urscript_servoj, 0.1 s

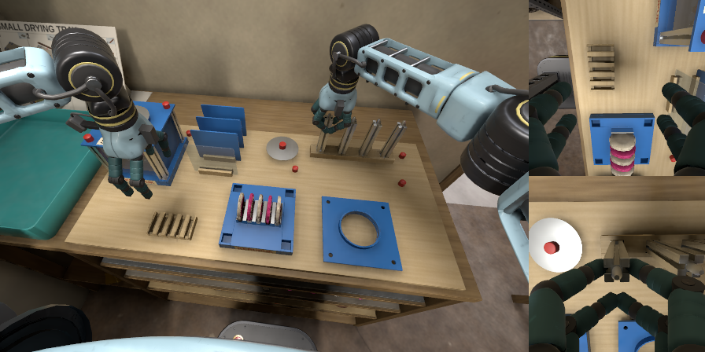R joints 91 11 -98 48 -89 79 -53, 636 -100 1012, 13 0 -99, 1 -100 0, 15, tips 19 -15 130, 19 16 130, -19 5 126, -19 -5 126. L joints 113 72 -107 126 -84 92 52, 387 278 1074, 1 6 -100, 100 0 1, 86, tips 19 51 131, 19 -51 131, -19 -51 131, -19 51 131. Torso joints 767. Base. Head 7 54. Camera 127 11 1457, 58 7 -81, 13 -99 0
servoj([1.5913, 0.1901, -1.7123, 0.8424, -1.5490, 1.3727, -0.9238]) # right
rq_move(221) # right
set_thumb([0.019, -0.015, 0.130]) # right
set_index([0.019, 0.016, 0.130]) # right
set_middle([-0.019, 0.005, 0.126]) # right
set_ring([-0.019, -0.005, 0.126]) # right
servoj([1.9738, 1.2624, -1.8648, 2.1989, -1.4658, 1.6107, 0.9151]) # left
rq_move(60) # left
set_thumb([0.019, 0.051, 0.131]) # left
set_index([0.019, -0.051, 0.131]) # left
set_middle([-0.019, -0.051, 0.131]) # left
set_ring([-0.019, 0.051, 0.131]) # left
set_torso([0.767])
set_base([0.000, 0.000, 0.0000])
set_head([0.1259, 0.9423])

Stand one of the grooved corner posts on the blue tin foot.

servoj([1.6690, 0.2282, -1.6894, 0.9619, -1.5305, 1.4440, -0.8485]) # right
rq_move(254) # right
set_thumb([0.019, 0.003, 0.122]) # right
set_index([0.019, -0.013, 0.115]) # right
set_middle([-0.019, -0.012, 0.116]) # right
set_ring([-0.019, 0.012, 0.116]) # right
servoj([2.0212, 1.4144, -1.8148, 2.1590, -1.4163, 1.6994, 0.7383]) # left
rq_move(58) # left
set_middle([-0.019, -0.052, 0.131]) # left
set_ring([-0.019, 0.052, 0.131]) # left
set_base([0.000, 0.000, 0.0001])
